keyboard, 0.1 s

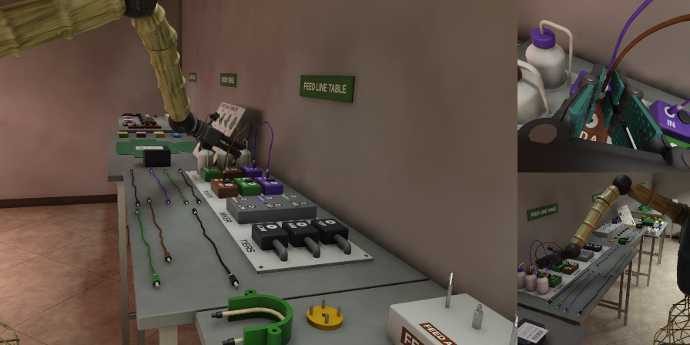R -69 258 1522, 80 45 38, 43 -1 -90, 12. Camera 378, 1 22 98, 100 -4 0

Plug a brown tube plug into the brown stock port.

> d1 f3 x2
